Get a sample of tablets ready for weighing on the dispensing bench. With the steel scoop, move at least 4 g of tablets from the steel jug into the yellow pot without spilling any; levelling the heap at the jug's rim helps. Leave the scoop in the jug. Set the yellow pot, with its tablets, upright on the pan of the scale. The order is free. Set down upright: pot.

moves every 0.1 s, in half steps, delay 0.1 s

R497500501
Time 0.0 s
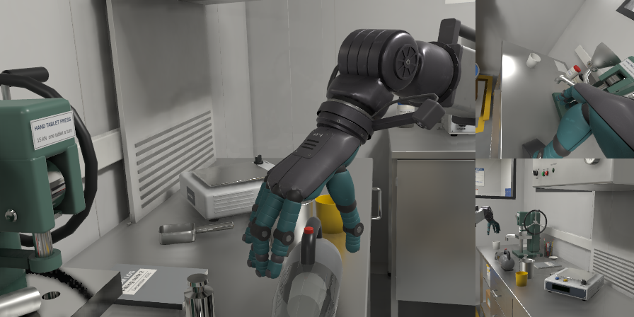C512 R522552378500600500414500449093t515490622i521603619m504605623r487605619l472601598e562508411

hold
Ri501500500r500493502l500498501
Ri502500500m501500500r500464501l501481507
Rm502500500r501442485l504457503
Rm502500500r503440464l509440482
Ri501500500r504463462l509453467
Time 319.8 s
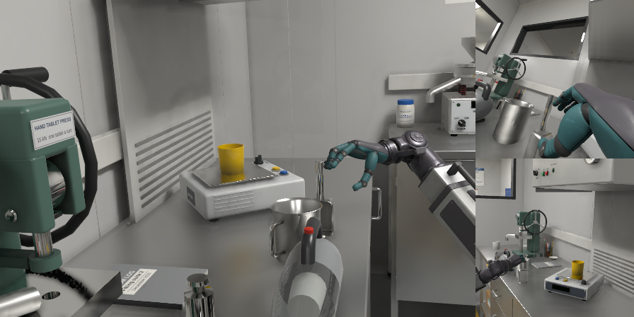C512 R562576547438560450432427497066t515507622i521588623m504588623r488589620l472589604e620582558

R498484479532502521500
R499486482533502519500
R497488483533502519500
R495488482533502519500
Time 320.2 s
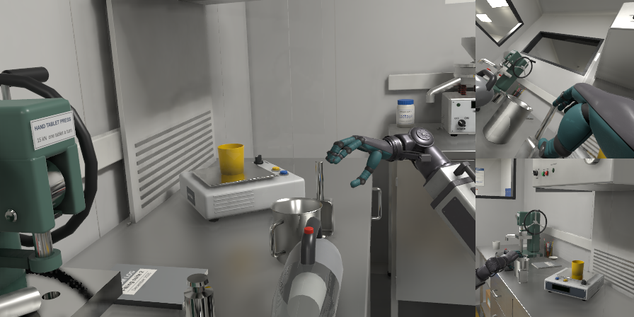C512 R562573544429561464442421482066t515507622i521588623m504588623r488589620l472589604e622580553

R493490482533502519500
R490492483533500519500
R489496484534500517500
R489498484535500515500
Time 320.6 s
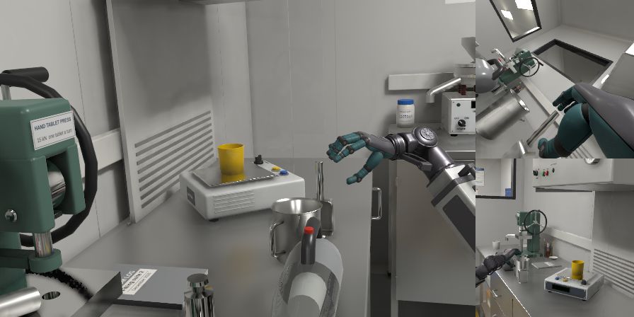C512 R560570541419556482454421460066t515507622i521588623m504588623r488589620l472589604e622580548

R489502486535498515500
R488504488536498514500
R487508490535498511500
R489514491535496509500
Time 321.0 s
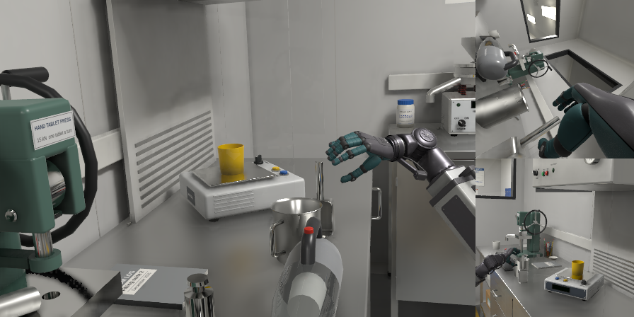C512 R558570539413550495463429440066t515507622i521588623m504588623r488589620l472589604e620580545

R491522491536494507500
R492528494538492504500
R493534497538490499500
R495540502537490496500
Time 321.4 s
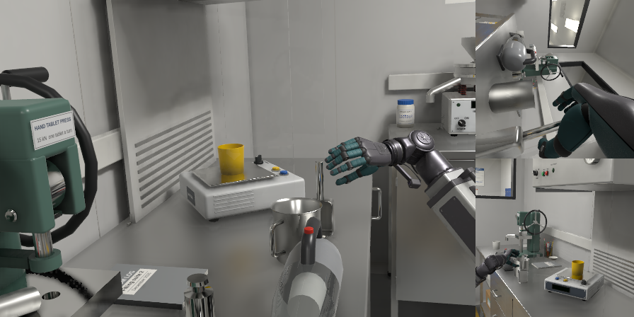C512 R556574538411545505469446422066t515507622i521588623m504588623r487589620l472589604e619581544

R495546502534490493500
R495548502531490490500
R497548501527490488500
R497546501524492486500
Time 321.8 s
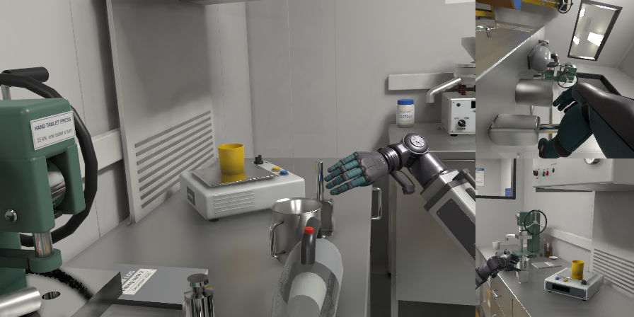C512 R555584538412546509474468409066t515507622i521588623m504588623r487589620l472589604e616583545

R496544500520492485500
R494542499518492484500
R494540499515492485500
R494536499514494484500
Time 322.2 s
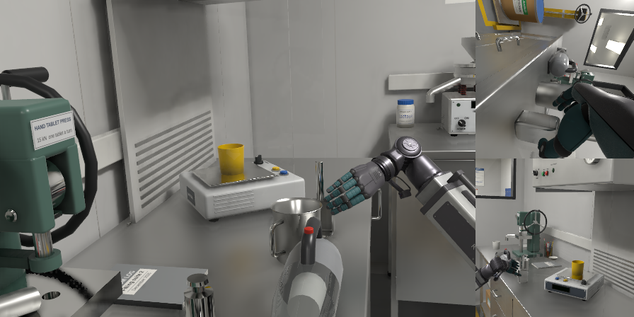C512 R554594539416553512477486404066t515507622i521588623m504588623r487589620l472589604e613584545

R493534501511496485500
R491534500511498485500
R488530501509500489500
R487522499505502493500
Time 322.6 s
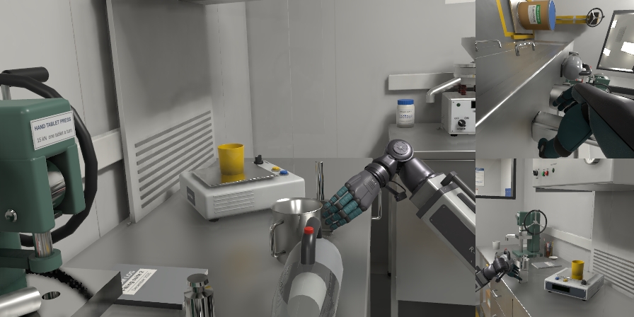C512 R553602539421560514480497402066t515507622i521588623m504588623r487589620l472589604e609585545

R490512498503504497500
R494504499
hold
hold
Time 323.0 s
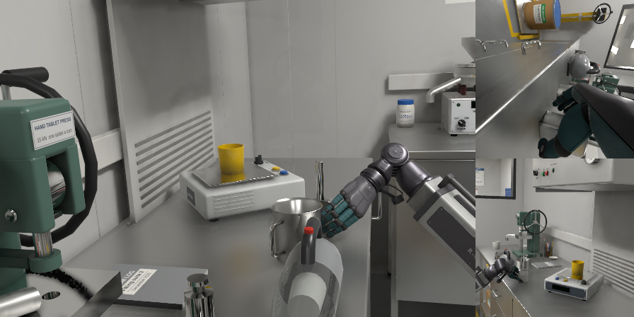C512 R552605539424562518478500402066t515507622i521588623m504588623r487589620l472589604e607586544

hold
R495502498499502502500t500503500i500496500m500497499r500497500l500497501
R490504498501506503500i500495500m500499499r500496500
R487506499501506503500t501513499i500490500m500496499
R487506501501506503500t500501500i500499500m500498500
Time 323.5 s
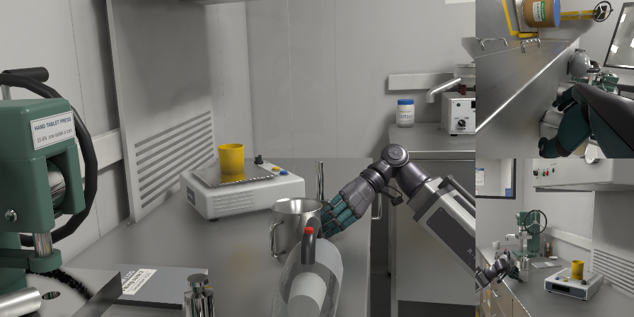C512 R551605539423561518477500403063t515509622i521586623m504586623r488587620l472587605e607587543

R488508503t500502500i500499500
R487506505t499496500i500504500
R490504502t500498500
R496502500
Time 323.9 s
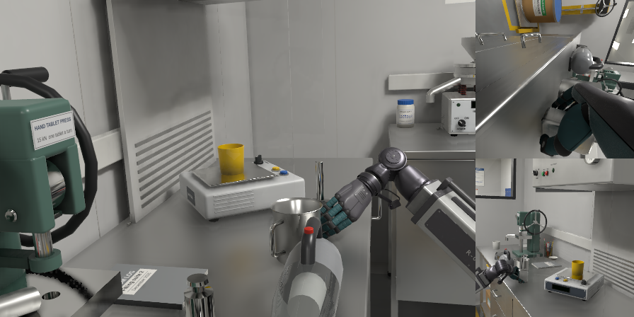C512 R548607540423560521473500404055t515513622i521582623m504584622r488585620l472586605e605588543

hold
Ri500499500m500499500r500499500l500499500
Rt500503500i500497500r500498500
R500500500t500508499i500492500m500498500r500497500l500497501
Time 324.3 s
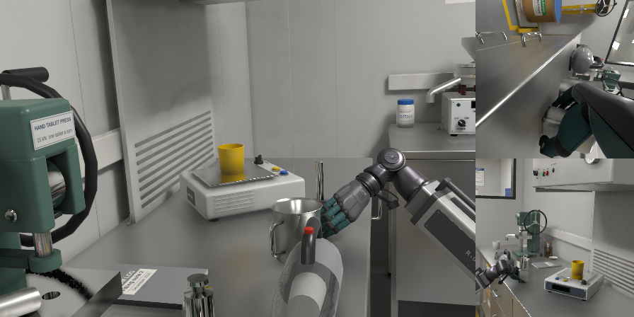C512 R548607541423560521473500404057t515512622i521583623m504584622r488584620l472585605e605588543

Rt500502500i500498500m500498500l500500501
R500500500t500504500i500497500m500498500l500499501
Rt501511499i500493500m500496500r500493500l500496501
R500500500t500499500i500501500m500498500r500498500l500498501
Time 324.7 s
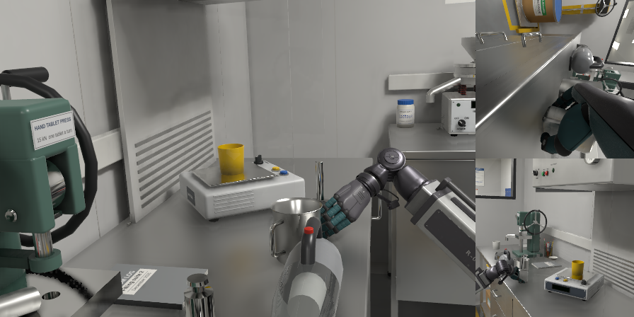C512 R548607541423560521473500404048t515517622i521578623m504581623r488582620l472584606e605589543

Rt500499500i500498500r500497500l500497501
R500500500t500508499i500494500m500497500r500496500l500495501
Rt501519495i500488498m500494499r500495500l500494501
Rt499496500i500504500m500499500r500501500l500501500
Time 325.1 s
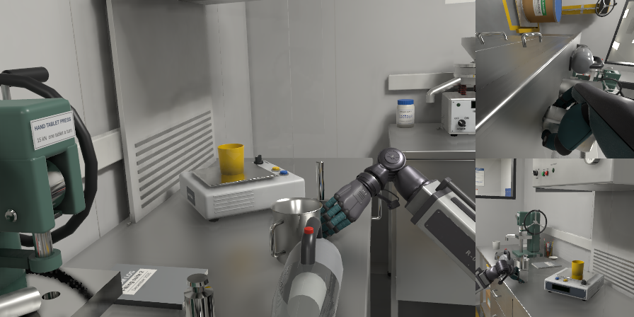C512 R548607541423560521473500404038t516522621i521573623m504578623r488576620l472578607e605589543

R498500499t499490502
Rt499487503i500509501l500504499
Rt500497501i500501500m500500501r500500499l501500500
R500500500t500501500r500499500l500499500
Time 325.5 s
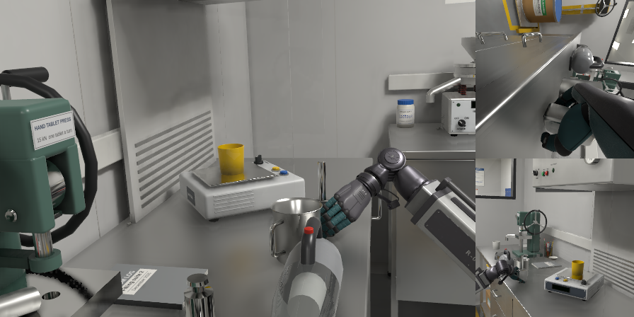C512 R548607541423560521473500404046t515517622i521578623m504578622r488578620l472580607e605589543

Rt500504499i500499500m500499500r500498500
R500500500t500502500l500498500
R499500502t501507499i500497500m500498499r500497500l500497501
Rt501515496i500492499m500495499r500498500
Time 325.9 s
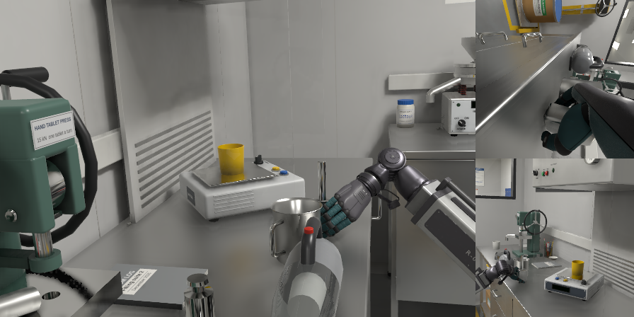C512 R548607541423560521473500404043t515519622i521578623m504577623r488576619l472578607e606589543

R500500500t502525492i500486498m500492498
Rt502524492i500485498m500491499
Rt499492502i500503500m500501501r500498500
R498500499t499496501i500501500r500496500
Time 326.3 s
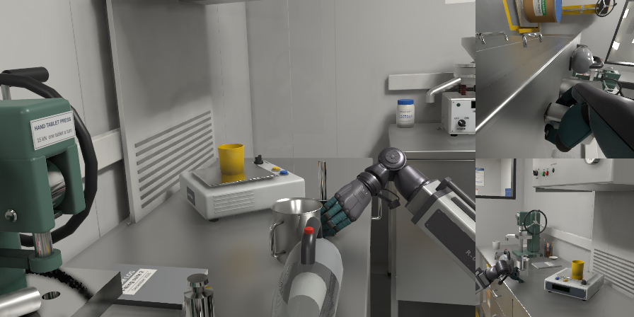C512 R549607542423560521473500404024t516531620i521571623m504568621r488574619l472577607e606588544

Rt500504500i500498500m500502501r500495500l500499500
R499500502t501514496i500492499m500497499r500499500l500499500
Rt502518495i500490499m500495499r500498500
Rt501513496i500492499m500497499l500496500
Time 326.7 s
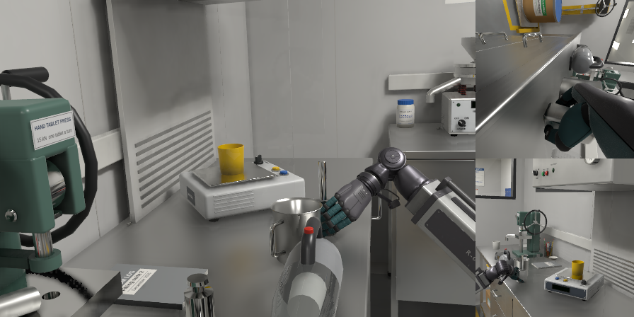C512 R549607542423560521473500404025t515531620i521571623m504570622r488570619l472576607e606588544

Rt501509497i500495499m500498500r500497500
Rt500505499i500498500m500500501
Rt500502500i501500500m500501501l500497500
Rt500501500i501501500m500502500r500499500l500498500
Rt500499500i501502500m500502500l500497500
hold
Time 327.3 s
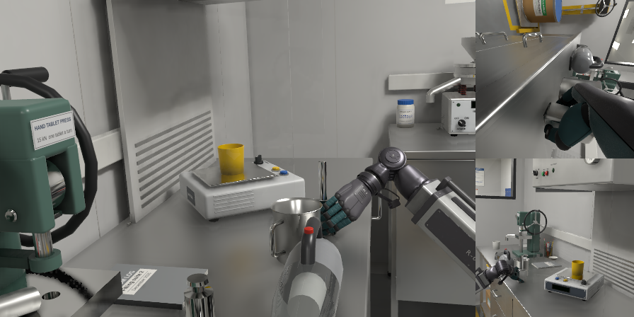C512 R549607542423560521473500404023t516530621i520568622m504569622r488567619l472571607e606588544

Rt500498500i501503500m500502500r500502500l500500501
R498500499t500495501i501504501m500503501r500505500l500504500
Rt500493501i501505501m500504501r500507500l500503500
Ri500506501l500505499
Rt500496500i500506501
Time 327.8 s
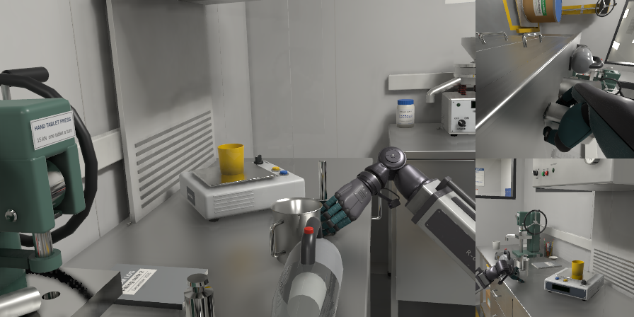C512 R549607542423560521473500404028t515527622i521568622m504572623r488570619l472572608e606588544

Ri501507501l500504500
Ri501504500l499504500
Ri500499500l500499500
Rt500497500i500501500m500503500r500503500l500501500
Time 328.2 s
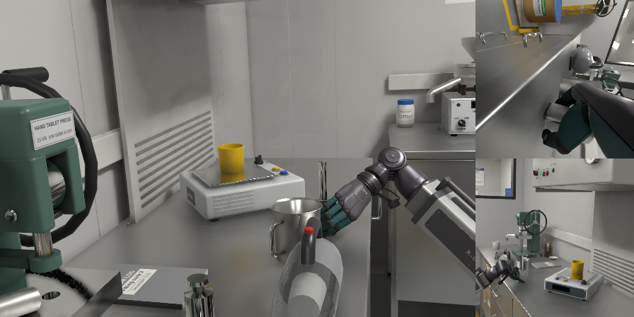C512 R549607542423560521473500404038t515522622i521575623m504574623r488574619l472577607e606588544

R499498497
hold
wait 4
Rl500499500
Rt500496500i500503499m500503499r500503500l500503499
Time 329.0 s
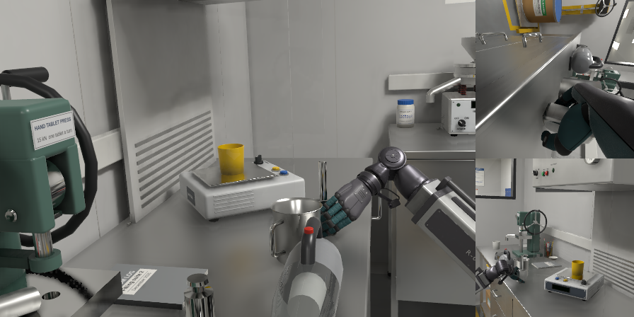C512 R549607542423560521473500404043t515519622i521577623m504577623r488577619l472579607e606588544

R501500498t500499500i500500499m500500499r499500500l500499500
R501498498t500497500i500503500m500503500r500503500l500502500
R500498496
R500494496500498504500t500495500i500505500m500505500r500506500l500505499
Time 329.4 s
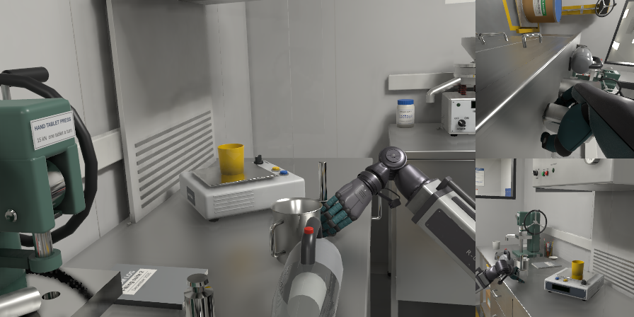C512 R549607542423560521473500404046t515517622i521578623m504578623r487578619l472580607e606588544

R502490495500496509500t500493500i500506500m500507500r500507500l500507498
R502488495502494510500
R502488495502494510500l500503499
R502488495502494510500
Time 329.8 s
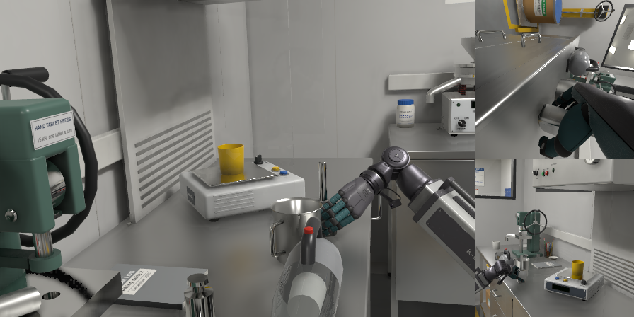C512 R549604541419556519477500403061t515510622i521585623m504586623r487586619l472587605e607588544

R504486495504492511500
R506478496504490515500
R508470497503490519500
R510462498504488519500
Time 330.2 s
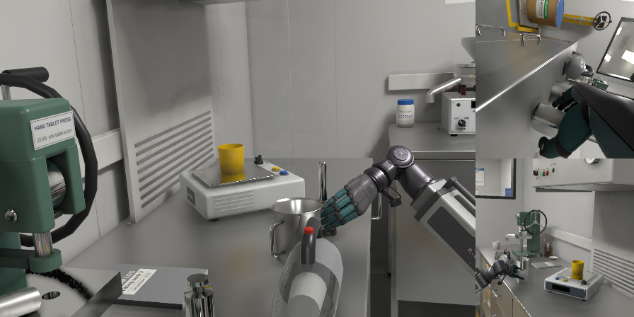C512 R551600540413547515483500402062t515509622i521586623m504586623r487586619l472587605e610588544

R511456500504488519500
R512454499504488519500
R510454498504488519500t500501500i500499500m500498500r500498500l500501500
R509452495503488519500t500504500i500496500m500495500r500495500l500498501
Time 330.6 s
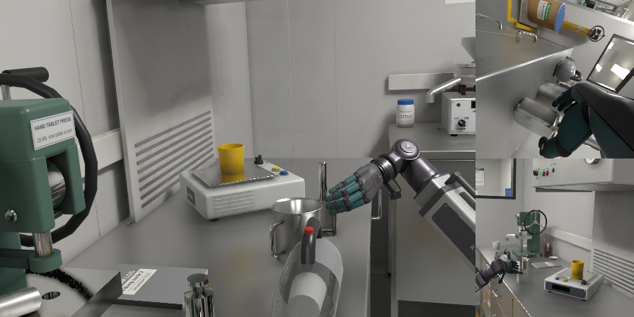C512 R553590540406534509491501400062t515509622i521586623m504586623r487586619l472588605e613585547

R505452493503490517500m500495500l500495502
R498456495504490515500t500504500i500496500m500495500r500495500
R493460497502492514500i500496500m500495500r500495500l500496501
R489464500501492512500t500502500l500496501
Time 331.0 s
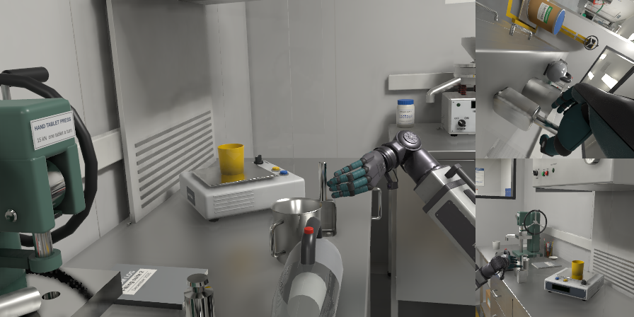C512 R554581539403523503498503400053t515513622i521582623m504581623r487581619l472584606e614581549

R487468501502494510500t500502500i500497500
R489480500501496507500t500503500
R494492499t500501500m500499500
Rt500510498i500494499m500496499
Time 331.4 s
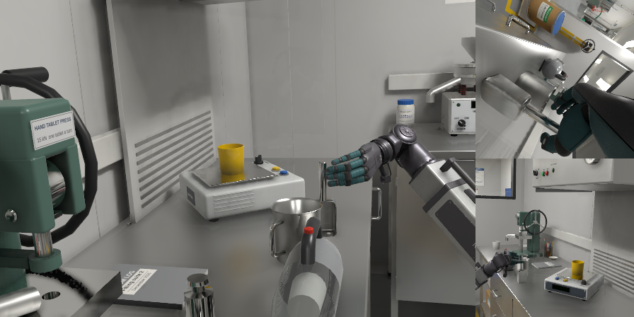C512 R552574539401516499502504400046t515516622i521578623m504577623r487578619l472580607e611577551

Rt500501500i500499500m499500500
Ri500499500m500499500r500498500l500498500
R496502498t500498500m500501500
R494502499501500498500t500505500i500497500m500499500r500496500l500496501
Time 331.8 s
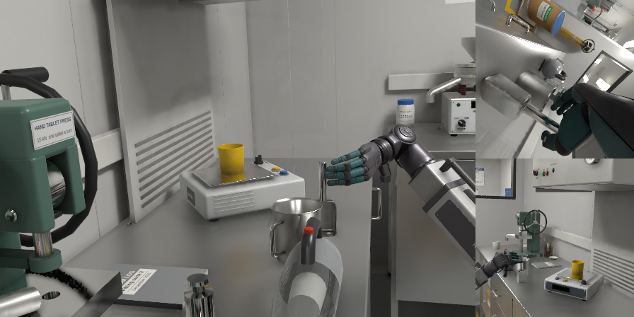C512 R552574539401516499502504400042t515519622i521575623m504576623r487577620l473578607e611577552

R491500500t500501500i500499500m500499500r500499500
R491500500499502497500t500503500i500496500m500496500r500496500l500496501
R492500499t500503500i500496500m500496500r500496500l500497500
R492500499i500495500m500496500r500495500l500496500
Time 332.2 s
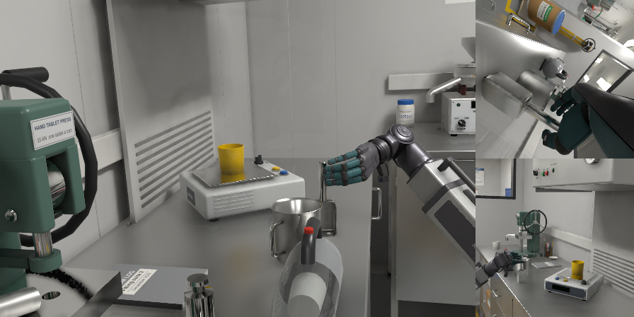C512 R550575539402517499501504400036t515522622i521572623m504573623r487573620l473574608e610577552

R492500499t500504500m500496500l500497500
R492500499501500498500t499500500i500499500m501500500r500498500
R494500499t500507498i500496499m500498499
Rt500500501i500499500m500499500
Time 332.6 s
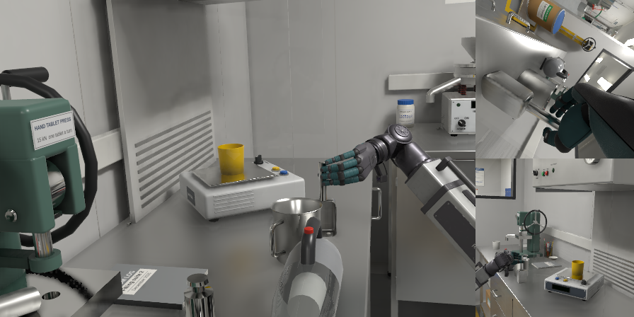C512 R549575539402518500501504400029t515525622i521568623m504570623r487569620l473571608e609577552

Rt500501500i500499500m499500500
Rt501507499i500496500m500499500r500495500l500495500
Rt500502500i500499500m500498500r500497500l500497500
Rt500504501i500497500m500495501r500495500l500495500
Ri500497500m500492501r500495500l500495500
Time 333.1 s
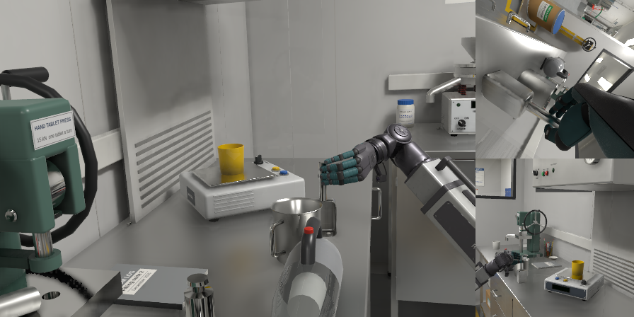C512 R549575539402518500501504400020t516531621i521564623m504568622r487565620l473567608e609577552

Rt500503500m500496500r500495500l500495500
Rt500505500i500496500m500495500r500496500l500496500
Rt500501500i500499500m500498500r500499500l500497500
Rt501510496i500496499m500497499r500498499l500497500
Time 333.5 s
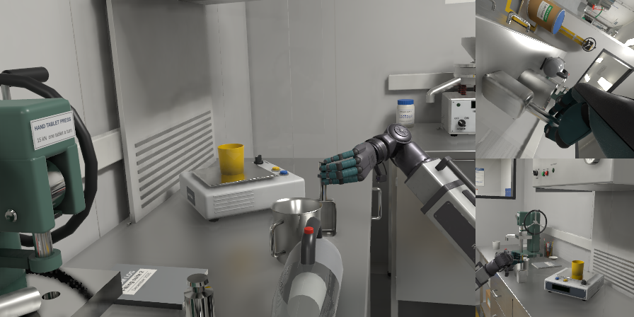C512 R549575539402518500501504400015t515532622i521562623m504562623r487561620l473562608e609577552

Rt502520492i499492498m500495498r500496499
Rt503525489i499488497m501493497
Rt502523490r501496499
Rt502523490i500487496m501492496r501494498l500498500
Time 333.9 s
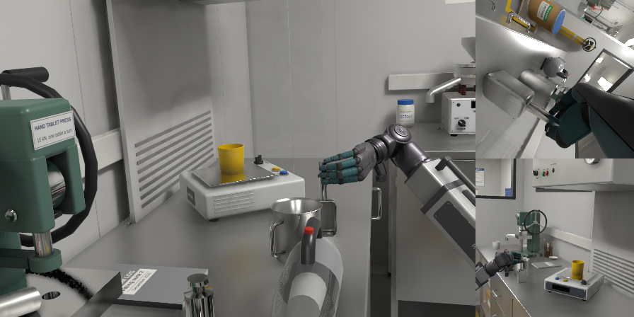C512 R549575539402518500501504400012t516534622i521561623m504561623r487561620l473559608e609577552

hold
Rm500492497
Rm500493497r501495498
R498500504497500501500
R501500512490500502500
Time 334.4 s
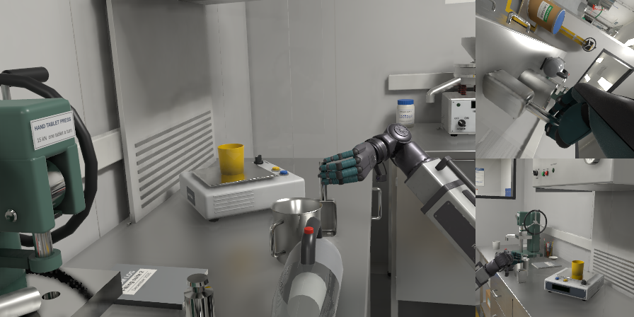C512 R549575539402518500501504400012t516534622i522561622m504560623r487560620l473558608e609577552

R501498518486500502500
R500498520484500502500
R503496519484500502500
R503494519484498502500r500496499
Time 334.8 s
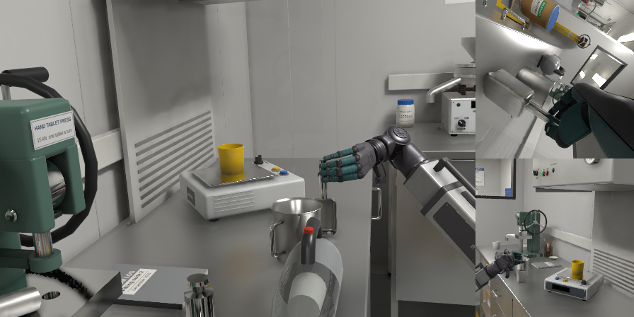C512 R549574542401517498501495400012t516534622i522561622m504560623r488560619l473557608e609579555

R502490516486498502500
R500486515486498502500
R500484515484498502500
R500480515485496500500
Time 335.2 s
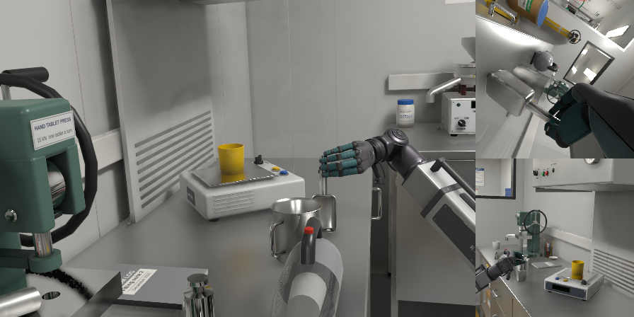C512 R550572546401515495503484401012t517534622i522561622m504560623r488559619l473557608e609580560

R499472513487494501500
R498464510484492502500
R497456507484492502500
R495450502488490501500
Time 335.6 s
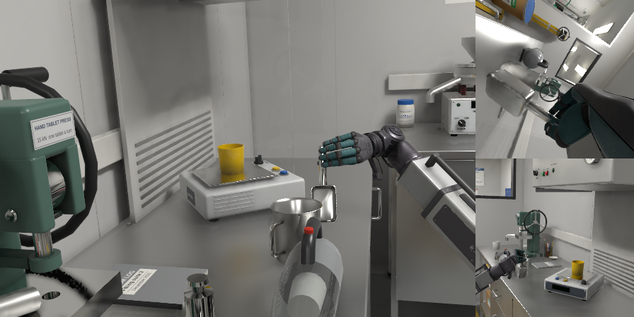C512 R550567549402514489507473404012t517534622i522561622m504560623r488559620l473557608e608578565

R492448494493490501500
R489450486496490500500
R485450480497488501500
R484452477497488501500
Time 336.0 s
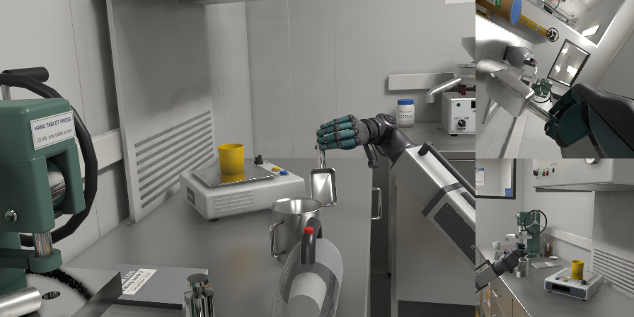C512 R549556548403513481514467407012t517534622i522561622m504560623r488559620l473557608e604570568

R481456474497488501500
R480458471497488501500t500522490r500496499
R477462468497488501500
R474466465500488500500
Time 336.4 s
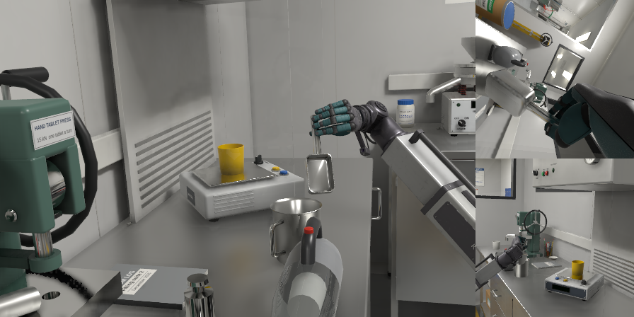C512 R546548544404512473521466408012t517534622i522561622m504560623r488559620l473557608e597562568

R469472462500488500500
R467480461502488501500
R463488460502490501500
R461492459504490502500t500522491r501495498
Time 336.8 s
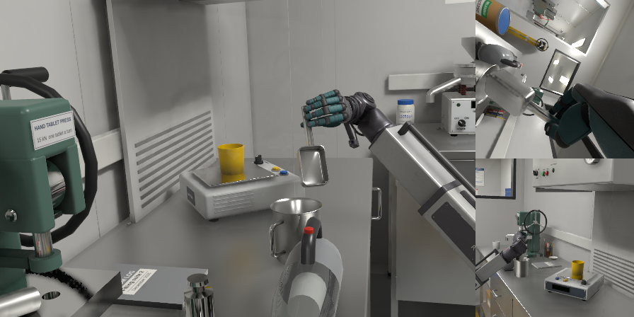C512 R540541536407512465529466411012t516534621i522561622m504560623r487559620l473557608e589556565

R461498459504492502500
R461502459505492502500
R462504461505492502500
R466504468505494502500
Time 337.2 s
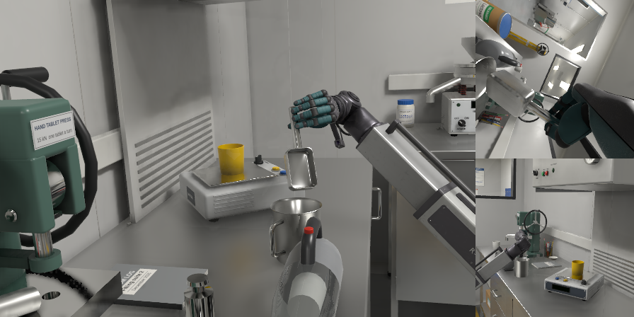C512 R531540527410512458536469412012t516534622i522561622m504560623r488559619l473557608e579555560

R476502476504496500500
hold
R498500495
R499500497
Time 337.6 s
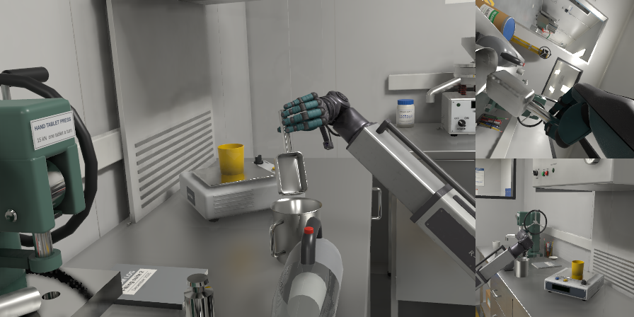C512 R526541522411513456539472412012t516534622i522561622m504560623r488558619l473557608e573554557

hold
hold
hold
R502514496506498501500
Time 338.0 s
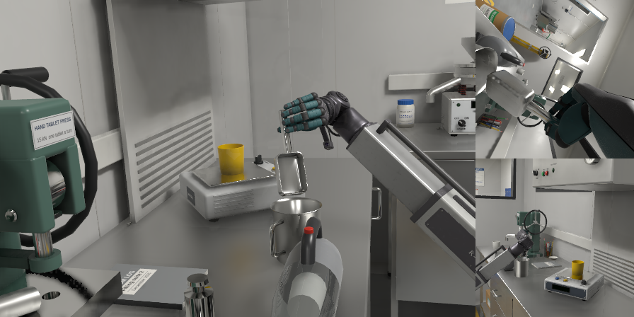C512 R526541522411513456539472412012t516534622i522561622m504560623r488558619l473557608e574554557

R503528493515494500500t499522491r500496499
R504530486521494503500
R504526480523496503500
R507522475522498505500
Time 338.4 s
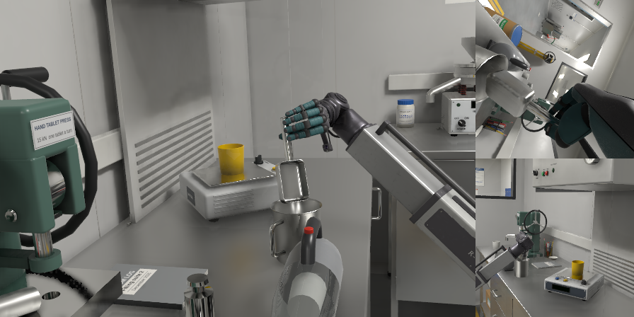C512 R527545520412516455542480411012t516534622i522561622m504560623r487559620l473557608e573555556

R505522474522498505500
R505524474522498505500
R505526474522498505500
R507526475520498504500
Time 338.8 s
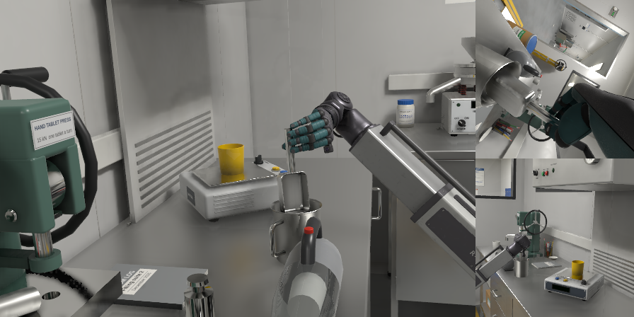C512 R528550516412519456544495410012t516534622i522561622m504560623r487559620l473557608e574554551

R506530476520498504500t499522491r501495498
R504532476520498504500
R503532477520498504500
R505532478520498504500
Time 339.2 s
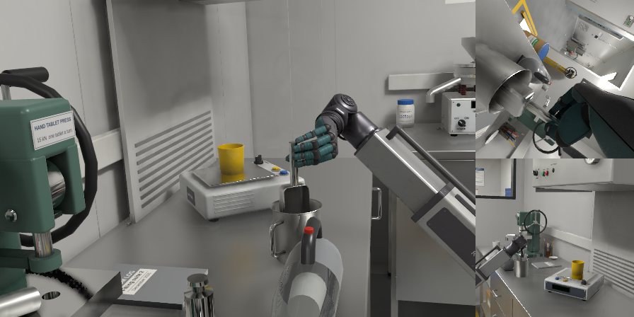C512 R530557510412522458545511411012t516534622i522561622m504560622r487558619l473557608e576556544

R505532478520500504500
R505530478520500504500
R504528480518500504500
R504524482515500505500
